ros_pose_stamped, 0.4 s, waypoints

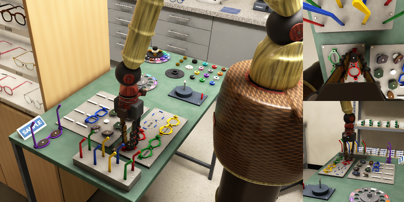R 510 102 29, 0 0 -100, 91 -42 0, 28. Base. Camera 378 920 754, 6 -83 -55, -100 -9 3
pose: {position: {x: 0.5101, y: 0.1022, z: 0.0286}, orientation: {x: 0.843, y: 0.537, z: -0.003, w: 0.001}}
gripper: {position: 0.0283}
base: {forward: 0.0000, left: 0.0000, turn_left: 0.000}

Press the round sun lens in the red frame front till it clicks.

pose: {position: {x: 0.5089, y: 0.1012, z: 0.0140}, orientation: {x: 0.843, y: 0.537, z: -0.003, w: 0.000}}
base: {forward: 0.0004, left: 0.0001, turn_left: 0.000}
